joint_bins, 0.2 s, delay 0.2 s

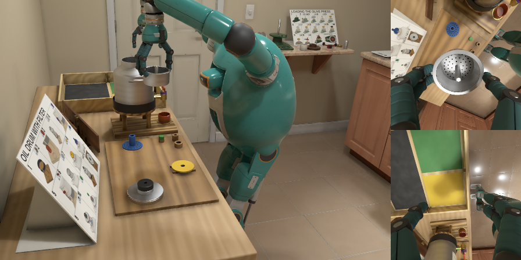R joints 110 98 -72 111 116 -105 -136, 363 -360 274, 0 -1 -100, -100 6 0, 108, tips 0 -63 145, 12 62 147, -12 62 146. L joints 123 75 -79 89 -64 109 -107, 445 274 334, -1 1 -100, -88 -47 0, 89, tips 0 58 145, 12 -48 146, -12 -48 147. Torso joints 472. Base. Camera 674 1483 683, -27 -87 -42, -96 28 4

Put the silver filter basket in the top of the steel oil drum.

128 128 128 128 128 128 128 219 128 128 128 128 128 128 128 128 128 135 103 128 112 132 128 140 150 128 128 128 128 128 128 128 128 128 128 128 128 128
